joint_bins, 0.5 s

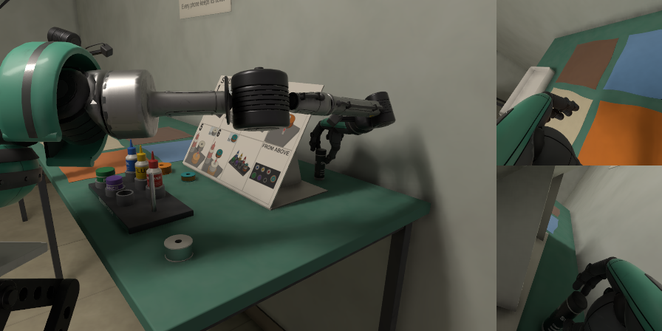R joints -24 93 21 41 165 -73 -90, 455 -683 76, 34 18 -92, 82 42 39, 41, tips 15 19 124, 24 76 125, 6 75 125, -10 40 66, -22 39 59. L joints 69 -15 -24 89 -6 -112 25, 596 -20 169, 0 0 -100, -100 0 0, 96, tips 15 12 123, 21 -106 124, 4 -106 125, -13 -107 122, -28 -104 102. Torso joints 163. Base. Camera -471 -507 334, 95 2 -30, 3 -100 0

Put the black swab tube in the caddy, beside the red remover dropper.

105 129 148 125 132 126 126 111 128 128 128 128 128 128 128 128 128 128 128 128 128 128 128 128 128 128 128 128 128 128 255 128 128 128 128 128 128 128 128 128 128 128 128 128 128 128 128 128 128 128
